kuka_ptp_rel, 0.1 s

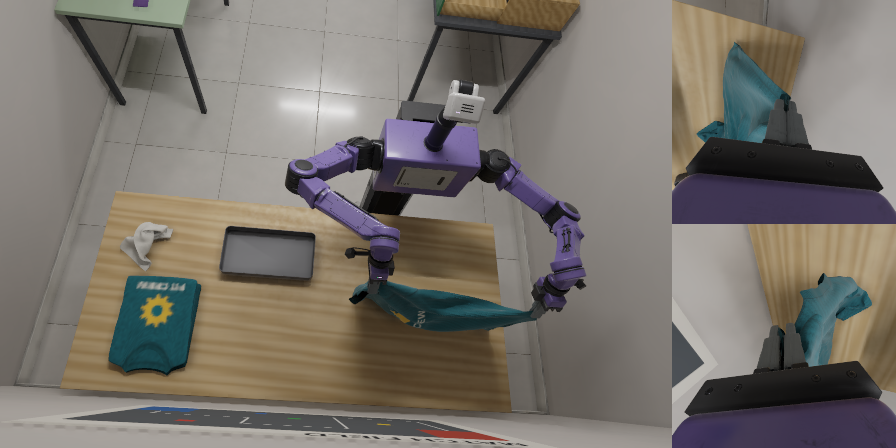R joints 125 47 80 100 -51 -104 -6, 555 -192 1253, 43 1 -90, -90 -1 -43, 9. L joints 91 54 122 89 -60 -126 -15, 596 331 1248, 43 1 -90, 90 1 43, 5. Torso joints 823. Base. Camera 851 -409 2479, -38 7 -92, -5 99 10

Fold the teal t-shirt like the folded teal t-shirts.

R: PTP_REL {A1 0.47, A2 -1.14, A3 0.78, A4 -2.22, A5 -0.97, A6 0.09, A7 -1.09}
R: GRIP(0.5)
L: PTP_REL {A1 1.61, A2 -0.43, A3 -0.45, A4 -1.08, A5 -1.21, A6 1.32, A7 -1.36}
L: GRIP(5.7)
